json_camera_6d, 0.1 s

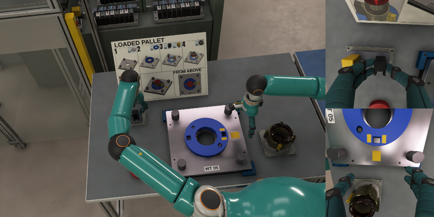R 337 51 1289, 5 56 82, -18 -81 56, 114, tips 0 -67 146, 12 65 146, -12 64 146. L -122 18 1406, 1 57 82, 100 -8 4, 23, tips 0 21 146, 12 -19 147, -12 -19 147. Base. Camera 1233, -6 -56 -83
{"right": {"position": [0.337, 0.051, 1.289], "rotation": [-0.983, 0.174, -0.063, -0.179, -0.807, 0.563], "gripper": 0.114, "thumb": [0.000, -0.067, 0.146], "index": [0.012, 0.065, 0.146], "middle": [-0.012, 0.064, 0.146]}, "left": {"position": [-0.122, 0.018, 1.406], "rotation": [-0.082, -0.820, 0.566, 0.997, -0.076, 0.035], "gripper": 0.023, "thumb": [0.000, 0.021, 0.146], "index": [0.012, -0.019, 0.147], "middle": [-0.012, -0.019, 0.147]}, "base": [0.000, 0.000, 0.000]}

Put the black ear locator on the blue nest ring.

{"right": {"position": [0.384, 0.060, 1.278], "rotation": [-0.956, 0.263, -0.128, -0.289, -0.786, 0.547], "gripper": 0.114, "thumb": [0.000, -0.066, 0.145], "index": [0.012, 0.065, 0.146], "middle": [-0.012, 0.065, 0.146]}, "left": {"position": [-0.122, 0.018, 1.406], "rotation": [-0.082, -0.820, 0.566, 0.997, -0.075, 0.035], "gripper": 0.006, "thumb": [0.000, 0.000, 0.137], "index": [0.012, -0.003, 0.140], "middle": [-0.012, -0.003, 0.140]}, "base": [0.000, 0.000, 0.000]}
